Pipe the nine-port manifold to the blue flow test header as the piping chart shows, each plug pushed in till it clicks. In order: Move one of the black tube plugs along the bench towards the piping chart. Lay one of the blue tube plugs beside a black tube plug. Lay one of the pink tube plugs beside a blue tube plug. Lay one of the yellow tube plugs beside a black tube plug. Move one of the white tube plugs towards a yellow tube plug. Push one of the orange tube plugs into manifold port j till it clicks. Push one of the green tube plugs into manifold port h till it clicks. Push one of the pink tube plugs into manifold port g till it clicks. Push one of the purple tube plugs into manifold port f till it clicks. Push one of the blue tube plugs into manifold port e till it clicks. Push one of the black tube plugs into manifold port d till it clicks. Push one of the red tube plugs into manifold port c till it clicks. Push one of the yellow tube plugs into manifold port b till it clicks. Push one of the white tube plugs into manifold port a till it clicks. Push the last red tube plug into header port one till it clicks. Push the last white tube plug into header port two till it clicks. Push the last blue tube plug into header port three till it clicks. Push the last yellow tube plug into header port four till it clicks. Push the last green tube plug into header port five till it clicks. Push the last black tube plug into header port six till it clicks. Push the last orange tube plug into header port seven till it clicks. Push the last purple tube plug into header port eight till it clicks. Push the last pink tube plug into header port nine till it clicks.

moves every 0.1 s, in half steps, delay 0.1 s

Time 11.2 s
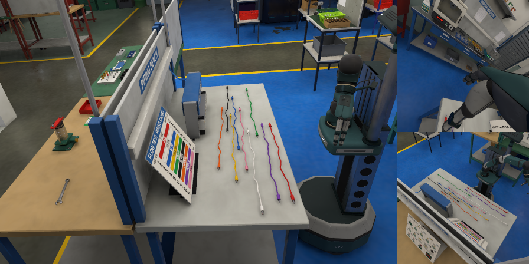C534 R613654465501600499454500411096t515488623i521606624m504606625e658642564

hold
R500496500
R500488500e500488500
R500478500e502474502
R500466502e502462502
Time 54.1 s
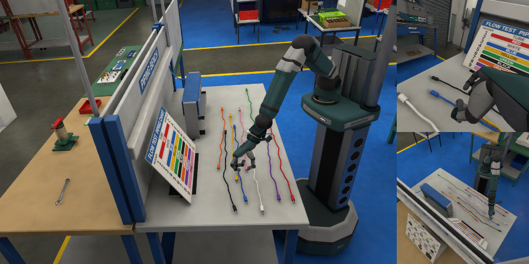C534 R532719500504590457401500490016t517525606i517569608m507543574e602603561

R521502604504510500500
R526510600504512500500
R528522596504512498500
R523542572504508498500
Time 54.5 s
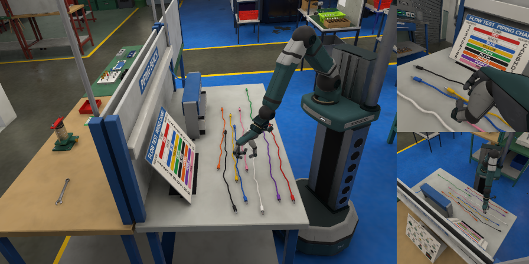C534 R537721521501591459400500498016t517525606i517569608m507543574e604598569

R513556543502504500500
R505558518
R499546508
R500526504
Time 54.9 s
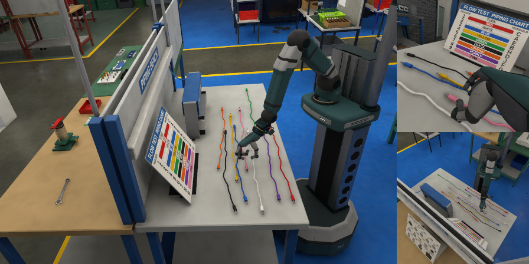C534 R539732526500591460400500500016t517525606i517569608m507543574e598604567

hold
R500502500
hold
Rt500503500i500497500
R497502484502496500500t500505500i500495500
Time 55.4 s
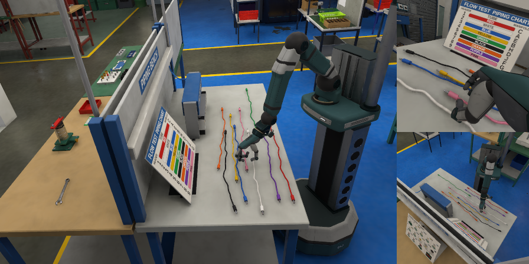C534 R539733527500591460400500500016t517525606i517569608m507543574e597605567

R494506464504490498500
R491510451506486498500i500497500
R491510451508486501500i500498500
R494516468504490500500t500498500
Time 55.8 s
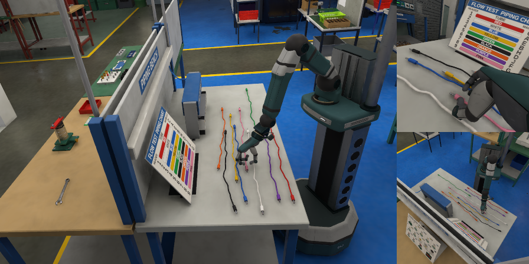C534 R538734519503593463400500493009t517530606i518564608m507543574e596607563

R499524486502496500500t500502498i501495498m500500499
R500526498t500499500i500499500m500501500
R500522500t500504499i500496499m500500499
R501514510t500500501i499502501m500500501
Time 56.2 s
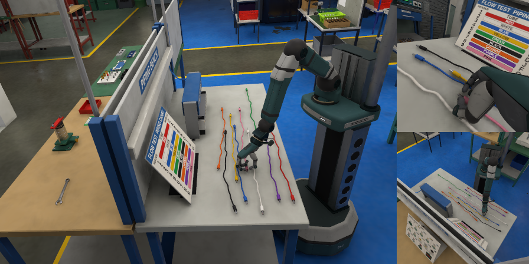C534 R537739516504593465401501489007t517530605i518561607m507543573e593611560

R503508520500504500500i500502501
R500502528500506500500
R500502528500506500500i500501500
R501502520
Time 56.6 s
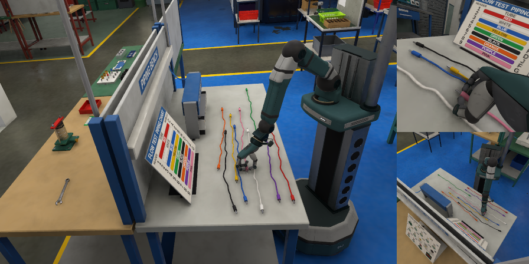C534 R538741521503593464400501492007t518531606i518563608m507543574e593611562

hold
hold
hold
Rt500505500i501495500
hold
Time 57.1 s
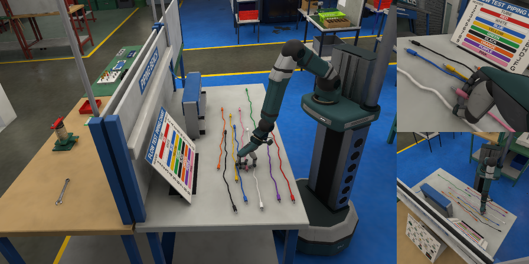C534 R538741522503593464400501493006t518531606i518562608m507543574e592611562

Ri500495500
Rt500499500i500499500
R500502500t500502498i500497498m500500499
Rt500505497i501494497m500500497
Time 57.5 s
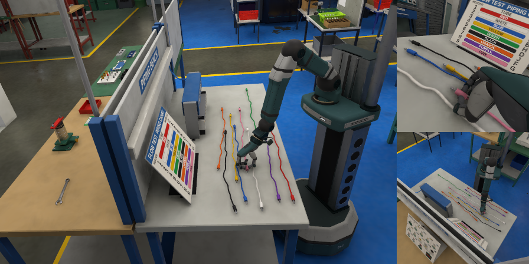C534 R538741522503593465400501493003t518533606i518559608m507543574e592611562

Rt500507497i501493497
Ri501493497m500500497
Rt500507497m500500497
Rm500500497
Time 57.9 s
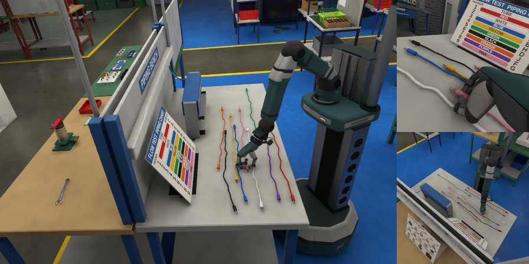C534 R538741522503593465400501493001t518534606i518557607m507543570e592611562

Rm500500497
hold
Ri501493497m500500497
R500494498t501511495i502490495m500500497
R499478492498500500500t502517491i504484490m500501498
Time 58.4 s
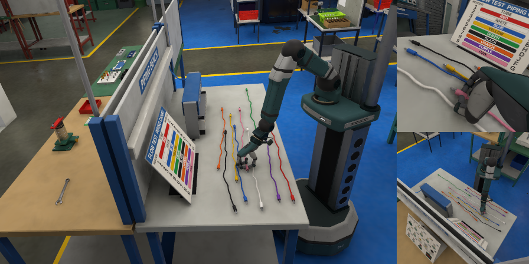C534 R538741522503593465400501493001t518534606i518557608m507543566e593611563

R498468476496500502500t502520489i504482488m500501498
R498474446492498501500t502520488
R495488418488498499500
R494498403484498499500i504481487m500501499
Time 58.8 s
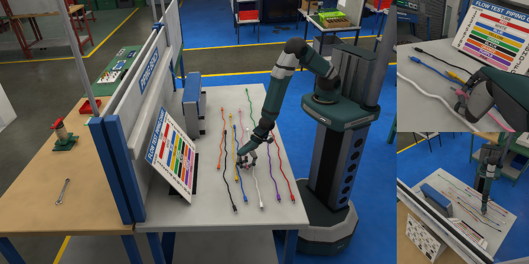C534 R537736515503592461400500492000t518535606i518557608m507544564e595610560

R497502400484498499500
R499502400484498499500
R498502404484498499500
R500504416486498499500
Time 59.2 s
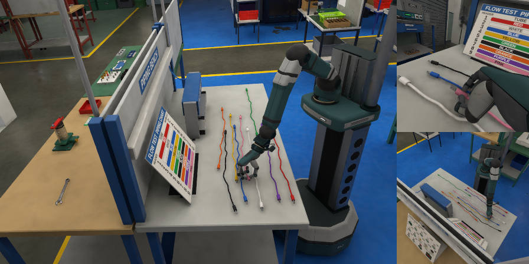C534 R536736493505587451400500491001t518536606i519557608m507545563e596616551

R502510436490498499500
R502520464
R501524484496500500500
R500516496
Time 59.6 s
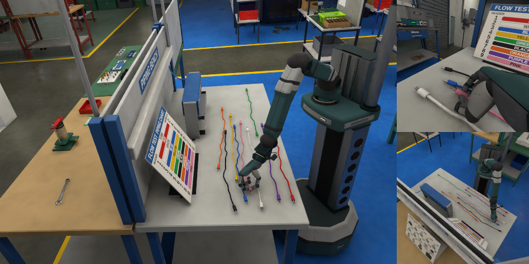C534 R536739482506584446401500490001t518536606i519557608m507545563e595621546

hold
hold
hold
hold
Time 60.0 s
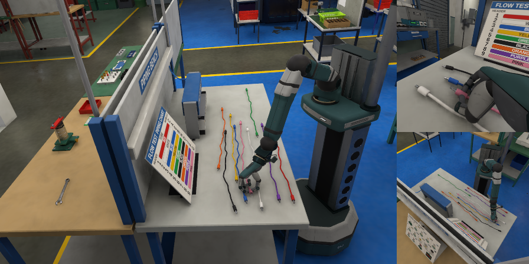C534 R536740482506584445401500490001t517536606i519557608m507545563e595622546

hold
hold
hold
hold
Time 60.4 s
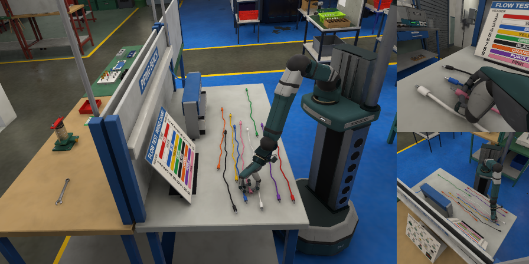C534 R536740482506584446401500490001t517536606i519557608m507545563e595622546

hold
hold
hold
hold
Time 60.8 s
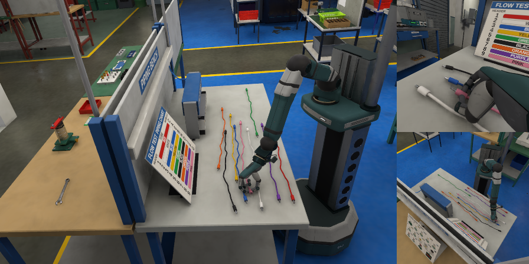C534 R536740482506584446401500490001t517536606i519557608m507545563e595622546

hold
hold
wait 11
Rt502516491i503485490m500499501
Rt501504497i501496496m500499505
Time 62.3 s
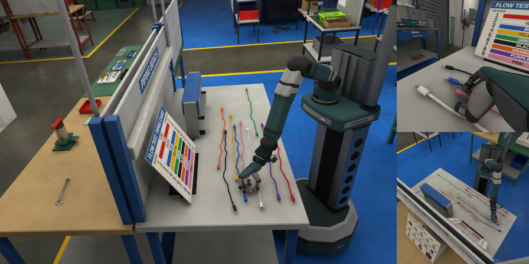C534 R536740482506584446401500490001t517536606i519557608m507545563e595622546

Rt500494500i499508499m499498510
Rt500491501i499511500
Rt500490502i498512501m500500506
Ri498509501
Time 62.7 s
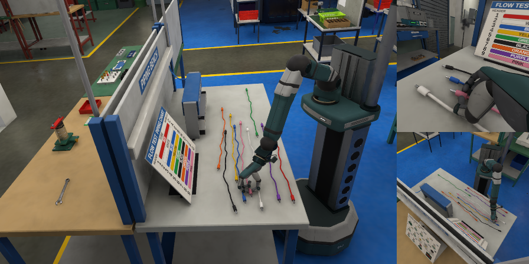C534 R536740482506584445401500490010t517529606i518566607m506543572e595622546

Rt500496500
Rt499498499
R500486500i500498500
R500464500t499501500i500497500
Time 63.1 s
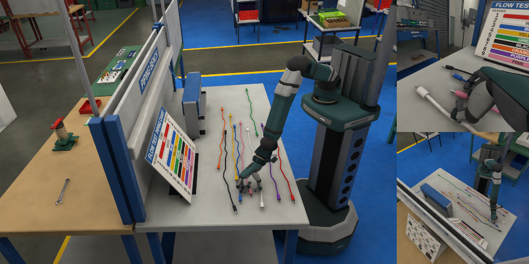C534 R536740482506584446401500490019t517524606i517572608m507544574e595621546

R500438500t500501500i500497500
R498418502i500498500
R491418519500504500500
R479432545500508500500
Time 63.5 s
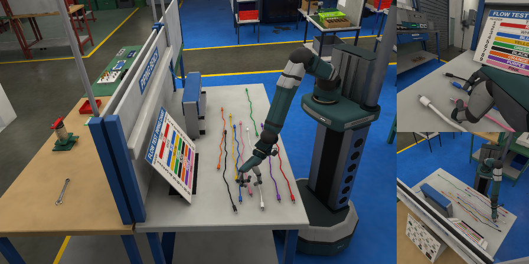C534 R536726482505584445400500490016t517525606i517569608m507544574e600611552

R470458566500512500500
R465482582500516500500
R466506588498518500500
R468522586498518500500
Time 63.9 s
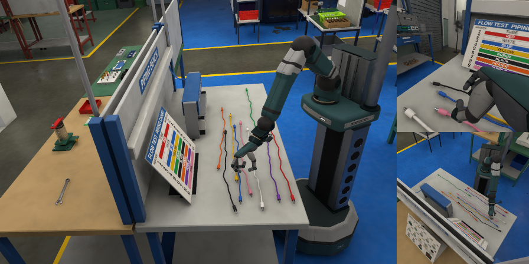C534 R530719497500583445400500500016t517525606i517569608m507544574e600606560

R475540569500514500500
R485556543500508500500
R493556522
R495544508
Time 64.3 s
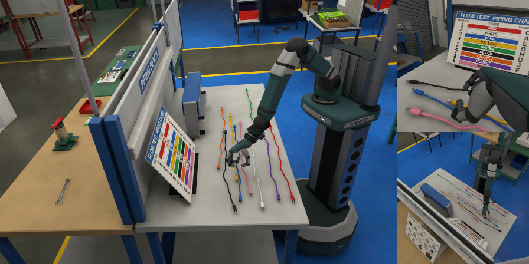C534 R526728508495583444400500509016t517525606i517569608m507544574e594611561

R498526504
R500510502500500500500
R500502502
hold
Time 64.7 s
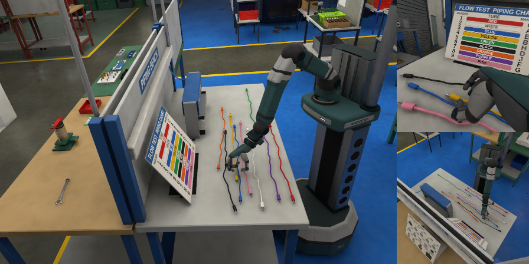C534 R525733509495583445400500509016t517525606i517569608m507544574e592613560

Rt500501500i500497500
R497506492502498500500t501504500i501495500
R491512481506494498500
R489522479508492499500t500504500
R491528483506494498500
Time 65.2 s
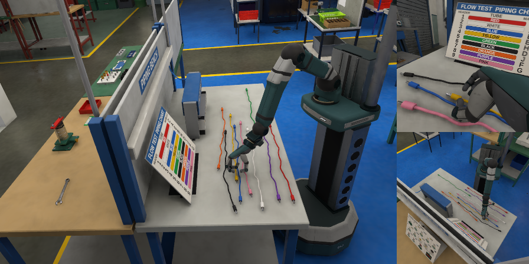C534 R524734507497585447400500506011t518528606i518564608m507544574e591616558

R497528492504496500500t500501500
R500522498t500501499i500496499m500500499
R500514500t500499500i500499500m499500500
R500508500t500499500
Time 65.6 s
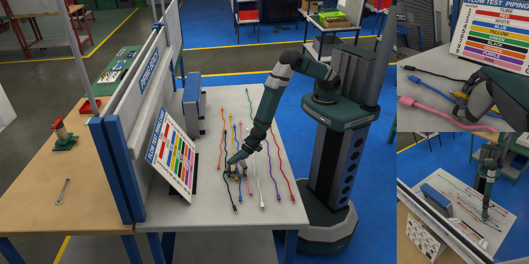C534 R523740505498586449400500504007t517530606i518562607m507544574e589619557

R500506500t500501501m500500501
Rt500501501
hold
hold
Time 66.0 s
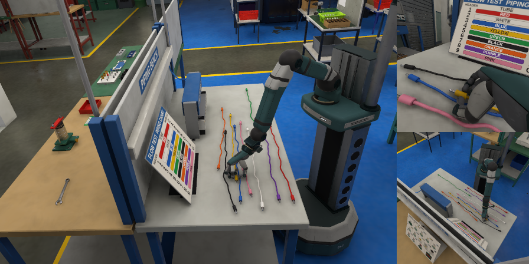C534 R523740505498586449400500504007t518531606i518563608m506544574e589619557

Rt499504501i500495500
R498506500
R498508500i500495500
Rt500498501i501495500
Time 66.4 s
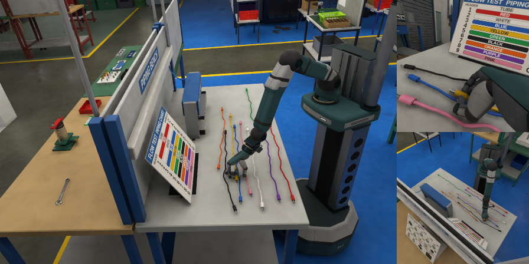C534 R523740505498586449400500504003t518534606i518559608m506544574e589620557

Rt499500500i500498499
Rt500503498i501495497m500500497
Rt499507498i501493496
Rm500500497
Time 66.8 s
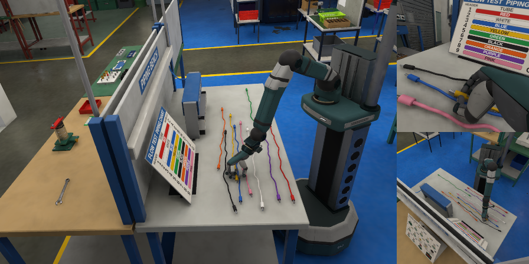C534 R523740505498586449400500504002t519534605i518558608m506544573e589620556

R498504500t500507498m500500497
R490488499m500500497
R476472500500502500500m500500497
R444472500500506500500t500506497m500500497
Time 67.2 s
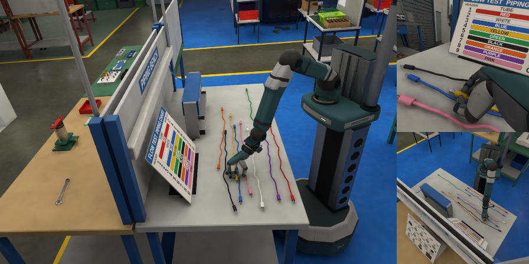C534 R522739505498586449400500504002t518534606i518557608m507544569e589618557

R416482502500508500500t500504498i501496498m500500497
R407496506500510500500m500500497
R421504507500508500500t500505498i501495498m500500497
R449516507t500506497i501494497
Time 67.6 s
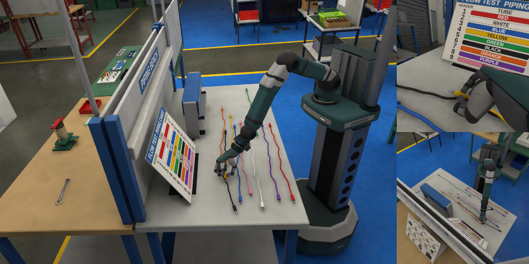C534 R506736505496586449400501510002t518534607i519557608m507544565e584624559

R474526504500502502500m500501498
R490522503t500507497i501493496
hold
Rt500506497i501494497
